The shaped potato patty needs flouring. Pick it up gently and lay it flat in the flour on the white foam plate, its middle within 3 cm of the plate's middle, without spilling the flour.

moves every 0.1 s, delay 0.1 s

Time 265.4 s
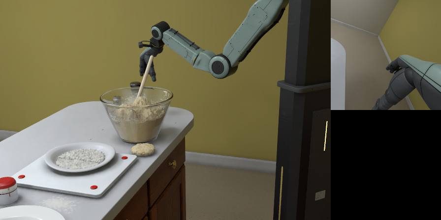C518 R477618759500600500457500590115t519487648i527625649m505626650r484626645e560592688

hold
R499497494500499500500
R497494485500498500500
R494489473501497499500
R491484462502495499500
R489480455502494499500
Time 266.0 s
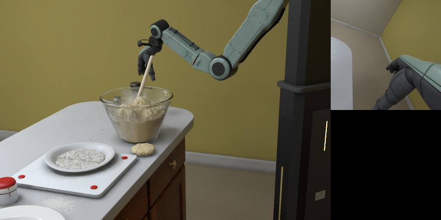C518 R476614750500600501454499589115t519487648i527625649m505626650r484626645e560593685

R487480453501494498500
R485480452501494498500
R484480453501494498500
R483481453501494498500
R482482453501494498500
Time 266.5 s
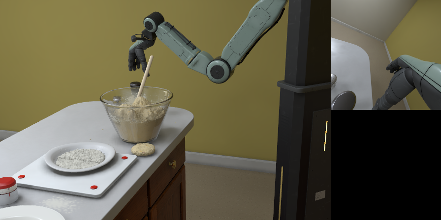C518 R467602721503600506443497582115t519487648i527625649m505626650r484626645e554593673

R481482452501494498500
R480482452501493499500
R481483453501493499500
R482484453501494498500
R484485452502494498500
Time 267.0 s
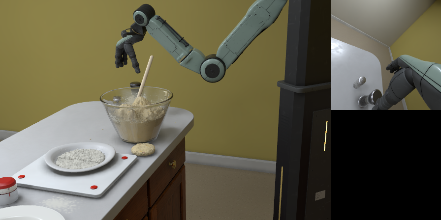C518 R458593698504600509434496575115t519487648i527625649m505626650r484626645e547590664

R486486450502493499500
R488488449502493499500
R492488449502494498500
R496490448502494498500
R499491447502493499500
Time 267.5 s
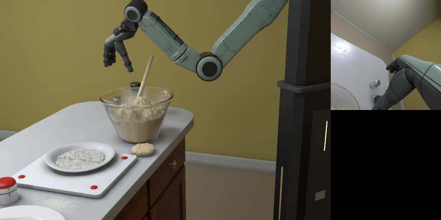C518 R452586670506599514426495567115t519487648i527625649m505626650r484626645e540585650

R503493447502493499500
R505495447502493498500
R507497447502493498500
R508499447502493498500
R509501447502494498500
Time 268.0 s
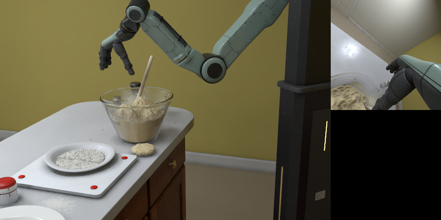C518 R454583640506598520417494556115t519487648i527625649m505626650r484626645e541584635

R510503447502494498500
R510504447503493498500
R509505447503493498500
R508508447502493498500
R508510448502493499500
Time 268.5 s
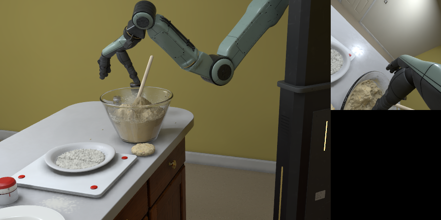C518 R460586608507596527410494543115t519487648i527625649m505626650r484626645e546582617

R508511449503493499500
R508512449503493498500
R509516450503492498500
R511521452502492498500
R516526458502493499500
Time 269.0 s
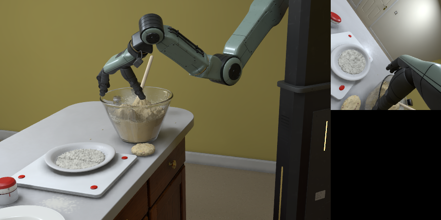C518 R465594580506594534405495530115t519487648i527625649m505626650r484626645e551579605

R521532466503493499500
R526537480503493498500
R529538495502493498500
R526533506501494499500
R520524511501497499500
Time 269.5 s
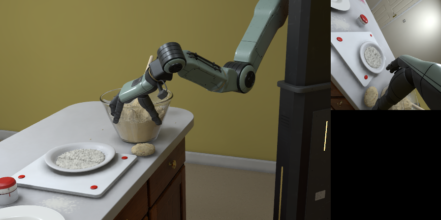C518 R478611571504592540402496518115t519487648i527625649m505626650r484626645e561585604

R512514509
R505505503500500500500
R501501500
hold
hold
